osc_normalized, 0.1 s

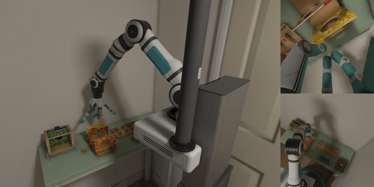R 614 140 176, 15 -2 -99, 98 -14 15, 14, tips 0 -15 146, 111 -36 131, 9 12 147, -9 12 147, -110 -35 132. Camera -306 628 711, 68 -65 -34, -68 -73 2

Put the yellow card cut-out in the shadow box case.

[-0.006, -0.023, -0.028, 0.000, 0.000, 0.000, 0.82, 0.000, 0.000, 0.000, 0.000, 0.000, 0.000, 0.000, 0.000, 0.000, 0.000, 0.000, 0.000, 0.000, 0.000, 0.000]
